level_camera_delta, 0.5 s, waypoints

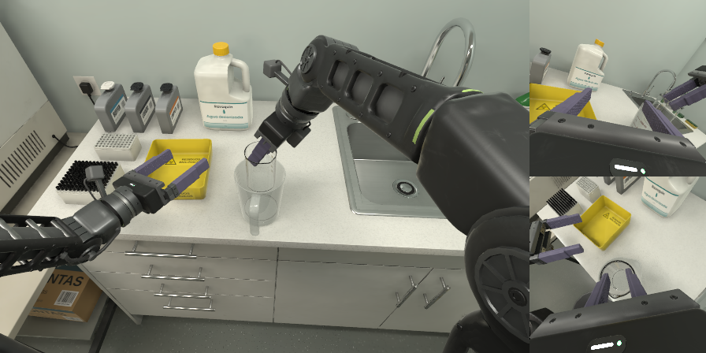R -8 425 467, -38 88 27, 58 0 82, 35. L -183 461 482, 55 7 83, 82 -24 -52, 110. Camera 634, 0 73 68, 100 0 0

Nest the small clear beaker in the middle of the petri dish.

R501590500500500500504 L500500500500500500500
